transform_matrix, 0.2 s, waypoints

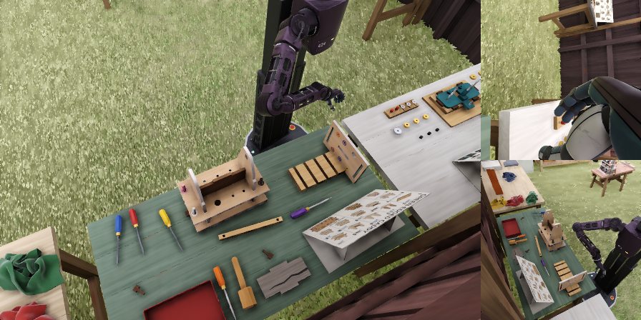R 280 -9 171, 49 28 -83, -45 89 3, 38, tips 12 14 104, 18 64 105, 4 64 105, -10 65 102, -23 67 92. Base. Camera 774 -948 1300, -39 30 -87, 59 81 1
matrix: -0.745 -0.450 0.492 0.280 -0.357 0.892 0.276 -0.009 -0.564 0.030 -0.826 0.171; gripper: 0.038; thumb: 0.012 0.014 0.104; index: 0.018 0.064 0.105; middle: 0.004 0.064 0.105; ring: -0.010 0.065 0.102; little: -0.023 0.067 0.092
base: 0.000 0.000 0.000

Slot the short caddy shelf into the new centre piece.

matrix: -0.694 -0.360 0.624 0.288 -0.280 0.933 0.227 -0.014 -0.663 -0.017 -0.748 0.151; thumb: 0.013 0.014 0.104
